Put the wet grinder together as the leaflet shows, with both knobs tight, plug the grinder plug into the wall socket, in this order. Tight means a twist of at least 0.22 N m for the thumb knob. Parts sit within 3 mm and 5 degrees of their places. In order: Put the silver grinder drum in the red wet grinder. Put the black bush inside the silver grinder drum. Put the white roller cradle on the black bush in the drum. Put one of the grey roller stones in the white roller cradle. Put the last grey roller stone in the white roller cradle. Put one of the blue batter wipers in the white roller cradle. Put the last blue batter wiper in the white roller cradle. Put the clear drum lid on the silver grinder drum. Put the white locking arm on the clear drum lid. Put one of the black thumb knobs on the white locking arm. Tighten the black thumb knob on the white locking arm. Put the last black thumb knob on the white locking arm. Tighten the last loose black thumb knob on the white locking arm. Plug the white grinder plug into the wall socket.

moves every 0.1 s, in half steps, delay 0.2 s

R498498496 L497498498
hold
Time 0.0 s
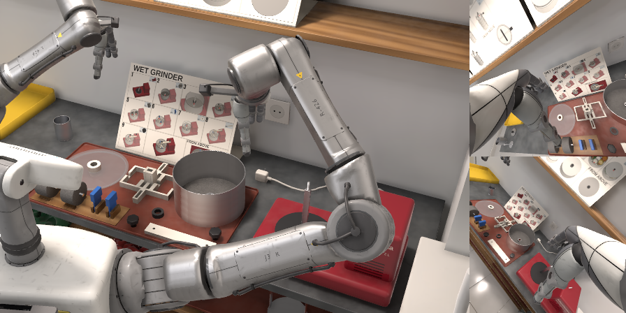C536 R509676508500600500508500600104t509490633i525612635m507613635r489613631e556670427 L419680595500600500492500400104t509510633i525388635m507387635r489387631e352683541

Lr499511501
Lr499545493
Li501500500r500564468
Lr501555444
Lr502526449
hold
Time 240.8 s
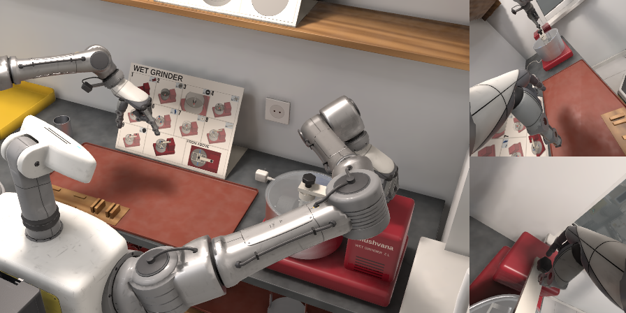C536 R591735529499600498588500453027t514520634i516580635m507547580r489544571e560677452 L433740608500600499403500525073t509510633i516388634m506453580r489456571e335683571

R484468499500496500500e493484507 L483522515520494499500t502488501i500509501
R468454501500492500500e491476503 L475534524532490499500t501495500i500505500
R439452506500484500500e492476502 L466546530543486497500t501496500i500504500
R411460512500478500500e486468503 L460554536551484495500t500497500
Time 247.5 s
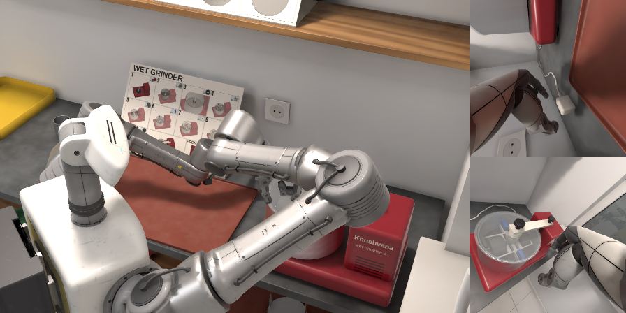C536 R532726515500600500600500510027t514520634i516580635m507547580r489544571e552657439 L525785621536555576410500543037t513486634i516414635m507453580r489456572e401734605

L499514497t500498500i500505500
Lt501497500i500504500
Lt501496500i500504500
L499498497i500504500
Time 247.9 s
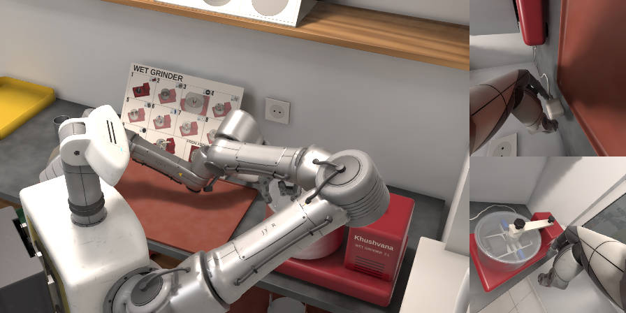C536 R532726516500600500600500510027t514520634i516580635m507547580r489544571e552657439 L525791621536555576410500543031t513484634i516420635m507453580r489456572e402738604

Lt501496500i500504500
Lt501496501i500505500
Li500499500
Lt500494499i500507498
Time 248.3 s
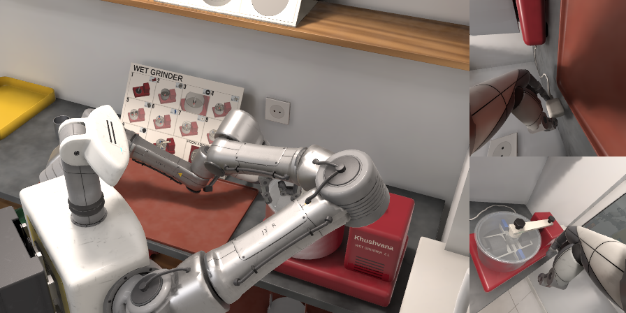C536 R532726515500600500600500510027t514520634i516580635m507547580r489544571e552657439 L525791621536555576410500543025t514480634i517424635m507453580r489456572e402739604

Lt502478495i503523493m500500497r500500497
L499498497t504463487i506537484
Lt504459485i507540482m500500496r500500497
Lt504458484i507540481m500500497r500500497
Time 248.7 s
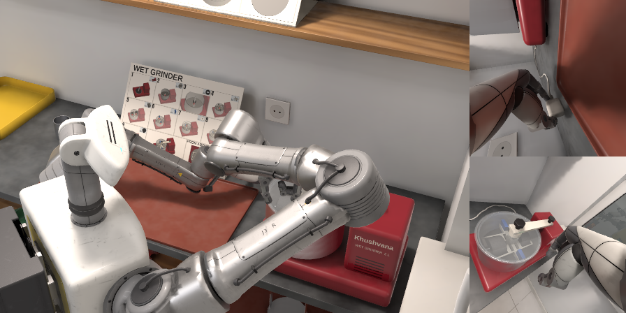C536 R532726516500600500600500510027t514520634i516580635m507547580r489544571e552657439 L525791621536555576410500543022t514477634i516426635m507453580r489456571e402738604

Lt504458484m500500497r500500497
Lt504459484i507541481m500500497r500500497
Lt504459484m500500497r500500497
Lt504459484m500500497r500499497
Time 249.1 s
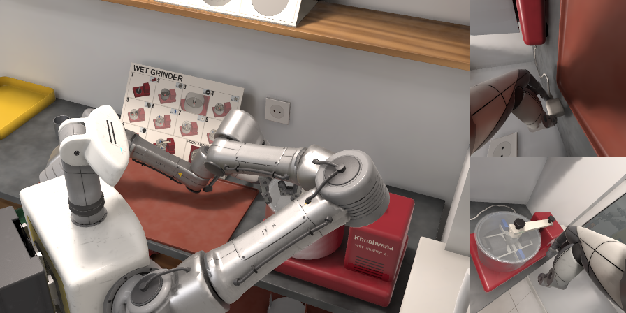C536 R532726516500600500600500510027t514520634i516580635m507547580r489544571e552657439 L525791621536555576410500543020t514476634i517427635m507453575r489456567e402739604

Lt504459484m500500497r500499497
L499494497t504459484m500500497r500499497
L499486497t504459484m500500497r500499498
L499472497502500501500t504459484m500499498
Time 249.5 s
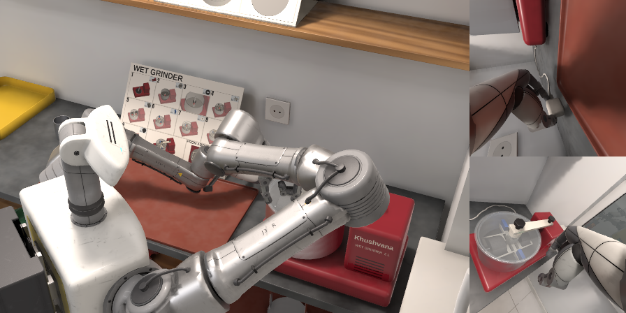C536 R532726515500600500600500510027t514520634i516580635m507547580r489544571e552657439 L525791621536555576410500543020t514476634i517427635m507453571r489455563e402739604

L501458498502500504500t504459484m500499498r500498499
L503448499503500509500t504459484
L506446502508500517500t504459484
L512452503514500530500t504459484
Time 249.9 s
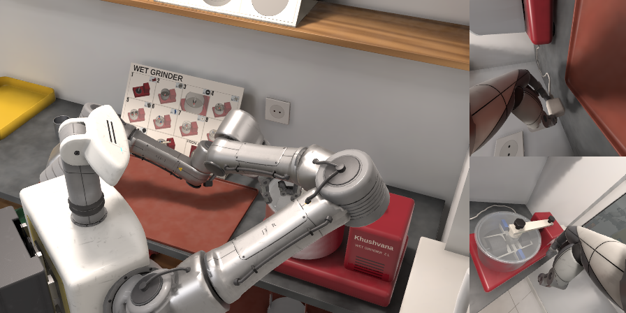C536 R532726516500600500600500510027t514520634i516580635m507547580r489544571e552657438 L526785621535555576410498543020t514476634i517427635m507452568r489454561e402734605

L514460504517500540500t504459484e569418511
L516466505520498546500t504459484e578420505
Re502506501 L518470505521498549500t504459484e588432497
L518470505522498550500t504459484e592442490
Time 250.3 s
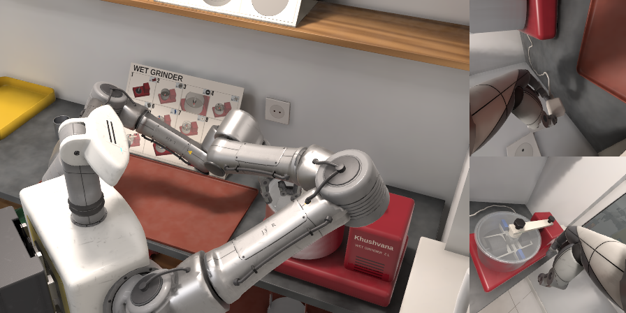C536 R532726515500600500600500510027t514520634i516580635m507547580r489544571e552657438 L527776623523553582413473541020t514476634i517427635m507452568r489453560e411719608

L518470505522498550500t504459484
L517472506522498550500t504459484
L518472505522500550500t504459484
L518474505522498550500t504459484
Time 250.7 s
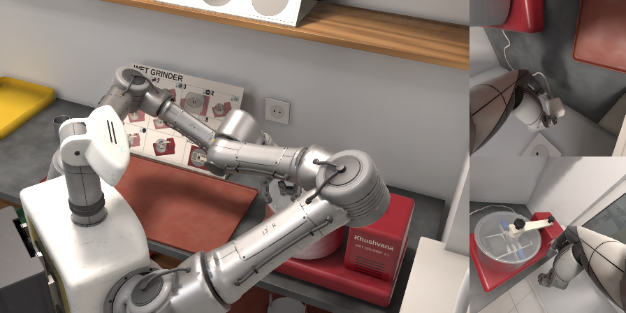C536 R532726516500600500600500510027t514520634i516580635m507547580r489544571e552657439 L530771626504543590429438533020t514476634i517427635m507452568r489453560e428706607

L517474506522498550500t504459484
L517474506522498550500t504459484
L517474506522498550500t504459484
L518478509522498547500t504459484
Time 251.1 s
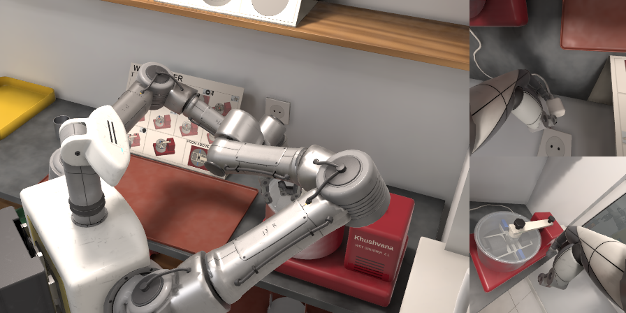C536 R532726516500600500600500510027t514520634i516580635m507547580r489544571e552657439 L533765629491526596457412520020t514476634i517426635m507452568r489453560e446700601

L518480512521500545500t504459484
L519482519518500538500t504459484
L516486523515498529500t504459484
L514490523508498517500t504459484
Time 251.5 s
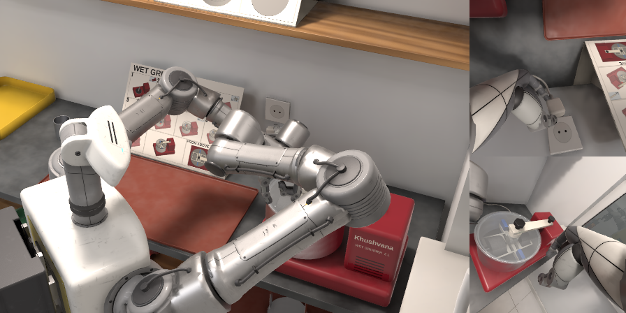C536 R532726515500600500600500510027t514520634i516580635m507547580r489544571e552657439 L537760632485507599489401506020t514476634i517426635m507452568r489453560e463699593

L513492520505500508500t504459484
L507496514t504459484
L503498509t504459484
Lt504459484
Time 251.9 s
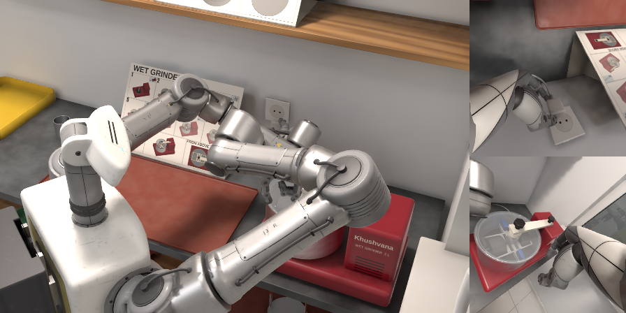C536 R532726515500600500600500510027t514520634i516580635m507547580r489544571e552657439 L540758637484501599501400501020t514476634i517426635m507452568r489453560e470701587

Lt504459484
Lt504459484
Lt504459484
Lt504459484
Lt504459484
Lt504459484
L497496501t504459484e506500494
L492494505501502498500t504459484e503496499
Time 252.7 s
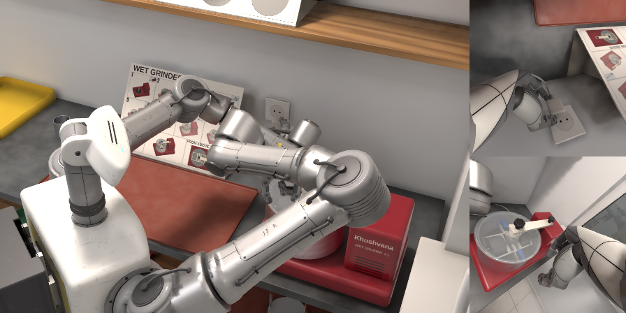C536 R532726515500600500600500510027t514520634i516580635m507547580r489544571e552657439 L541758638484500599500400500020t514476634i517426635m507452568r489453560e471702587

L491490506t504459484
L491490506t504459483
L492492505500502500500t504459483
L492494505501502498500t504459484
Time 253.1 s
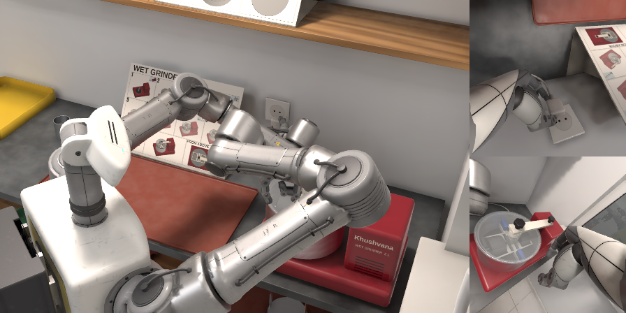C536 R532726515500600500600500510027t514520634i516580635m507547580r489544571e552657439 L540757639485500599500400500020t514476634i517426635m507452568r489453560e469700588

L493492507t504460484
L491492506t504460484
L492492505501502498500t504460484
L492494505t504460484
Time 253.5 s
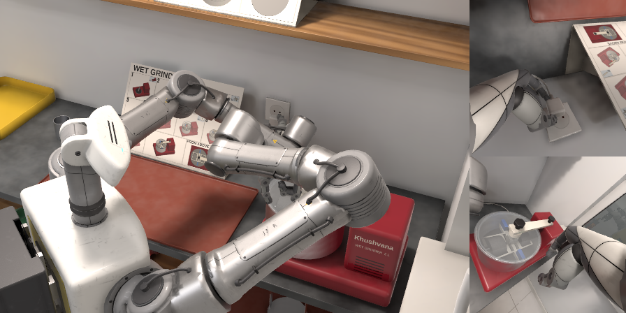C536 R532726515500600500600500510027t514520634i516580635m507547580r489544571e552657439 L539756641486500599499400500020t514475634i517426635m507452568r489453560e468699589

L491492506t504460484
L493492507500502500500t504460484
L496494507t504460484
L497496508t504460484
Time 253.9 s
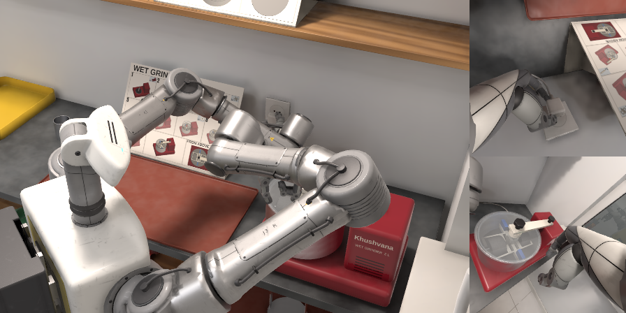C536 R532726515500600500600500510027t514520634i516580635m507547580r489544571e552657439 L537755643487500599498400500020t514475634i517426635m507452568r489453560e466698591

L500496507t504460484
L502496508t504460484
L503496507503500499500t504460484
L503496507t504460484
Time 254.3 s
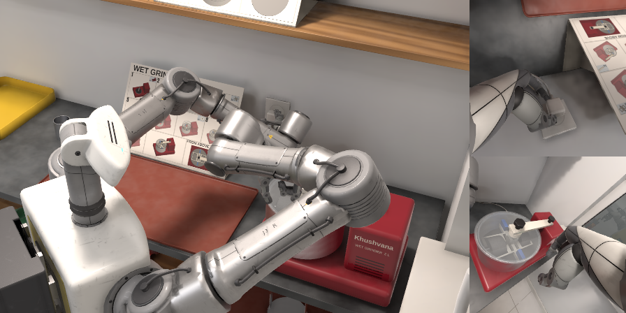C536 R532726515500600500600500510027t514520634i516580635m507547580r489544571e552657439 L537755645488500599498400500020t514475634i517426635m507452568r489453560e465698591

L503498507t504460484
L503498507t504460484
L502496504t504460484
L500496500t504460484
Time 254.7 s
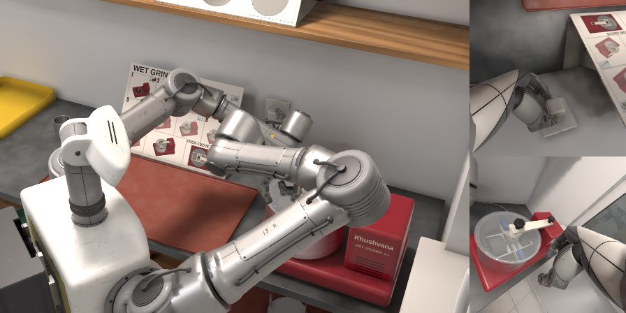C536 R532726515500600500600500510027t514520634i516580635m507547580r489544571e552657439 L538755647488499599497400499020t514475634i517426635m507452568r489453560e466699591

Lt504460484
Lt504460484
L497496501t504460484
L498496506t504460484
L497496512t504460484
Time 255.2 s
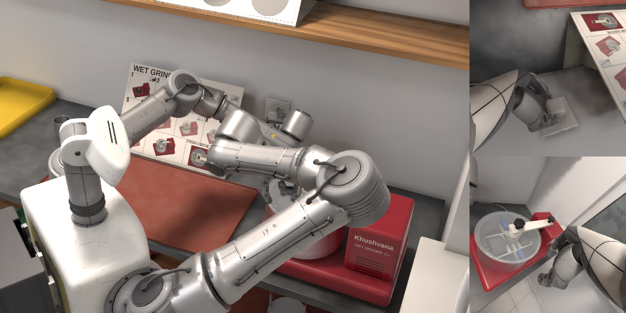C536 R532726515500600500600500510027t514520634i516580635m507547580r489544571e552657439 L538755648488499599497400499020t514475634i517426635m507452568r489453560e466700590

L497496515t504460484
L497498519t504460484
L496498521500500500500t504460484i506541481
L493498522t504460484
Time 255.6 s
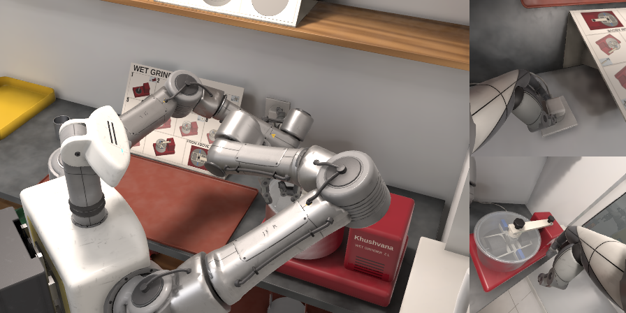C536 R532726515500600500600500510027t514520634i516580635m507547580r489544571e552657439 L539755649488499599497400499020t514475634i517426635m507452568r489453560e466700590

L493498526t504460484
L492498531t504460484i506542481
Lt504460484
L491500528t504460484
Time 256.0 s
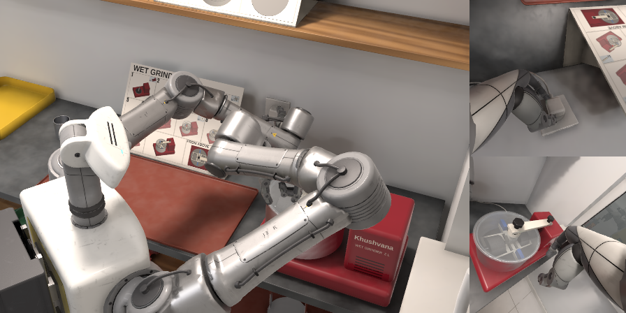C536 R532726514500600500600500510027t514520634i516580635m507547580r489544571e552657438 L539755650488500599498400499020t514475633i517426635m507452568r489453560e466701590

Lt504461484
Lt504460484
L489498521t504460484i506542481
L491498513t504460484
